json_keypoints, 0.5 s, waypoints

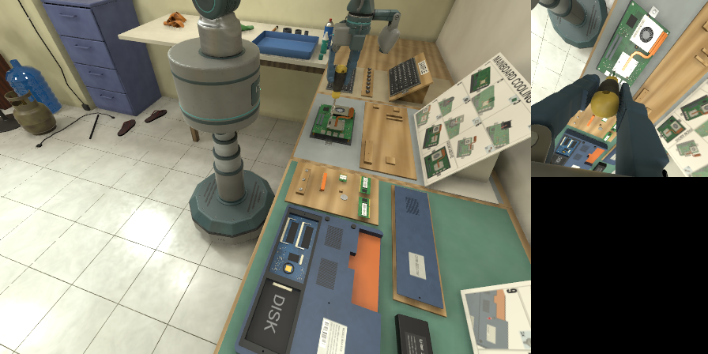R 472 -156 1026, 0 0 -100, 99 12 0, 32. Base. Camera 353 -940 1360, -11 69 -72, 99 17 2
{"arm": {"points": [471.9, -156.0, 1146.2, 446.2, -159.2, 1026.1, 498.1, -153.2, 1026.2]}, "base": [0.0, 0.0, 0.000]}

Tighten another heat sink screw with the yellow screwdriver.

{"arm": {"points": [481.0, -131.3, 1149.7, 473.0, -150.4, 1029.7, 488.9, -111.4, 1029.8]}, "base": [0.1, 0.0, 0.000]}
